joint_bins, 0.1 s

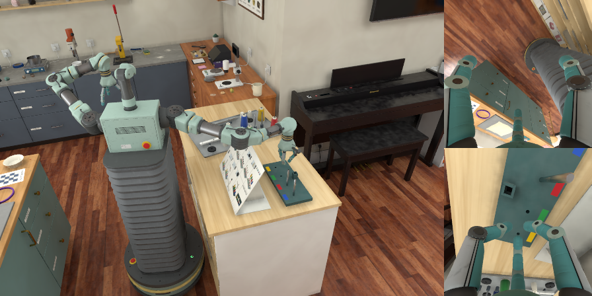R joints 106 123 -98 59 -136 110 -9, -31 -803 120, 1 0 -100, 0 100 0, 23, tips 0 -20 146, 17 10 147, -17 10 146. L joints 117 45 -87 112 -109 128 -65, 397 203 381, 0 0 -100, 0 -100 0, 142, tips 0 82 147, 71 -41 147, -71 -41 147. Torso joints 439. Base. Camera -1455 -430 1232, 82 -1 -57, -5 -100 -5

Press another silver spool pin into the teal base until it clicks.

128 128 128 126 128 128 127 42 128 128 128 128 128 128 128 128 128 128 128 129 129 128 128 129 255 128 128 128 128 128 128 128 128 128 128 142 130 128
